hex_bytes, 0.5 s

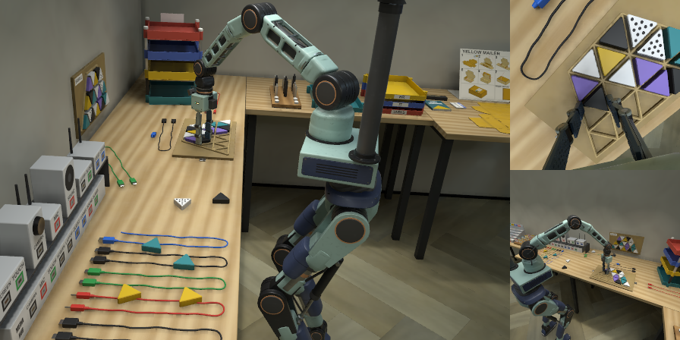R -157 746 1853, 0 100 -1, 50 1 87, 52. Base. Camera 788, 3 43 90, 100 -7 0

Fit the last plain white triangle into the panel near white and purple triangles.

8427536E47FB81A7E489D800800800
